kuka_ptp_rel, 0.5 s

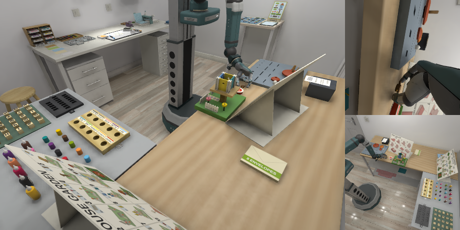R joints 27 73 101 -55 -66, 586 -301 812, 27 -76 -60, 94 33 0, 21, tips 15 22 124, 15 73 126, 7 44 74. Torso joints 748. Base. Camera 877 -1315 1357, -50 60 -62, 78 63 -2

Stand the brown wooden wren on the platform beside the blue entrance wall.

PTP_REL {A1 -0.05, A2 0.12, A3 -0.06, A4 0.06, A5 -0.40}
GRIP(13.1)
SET_thumb({thumb_x 0.1, thumb_y 5.4, thumb_z 0.0})
SET_index({index_x 0.2, index_y -6.2, index_z 0.0})
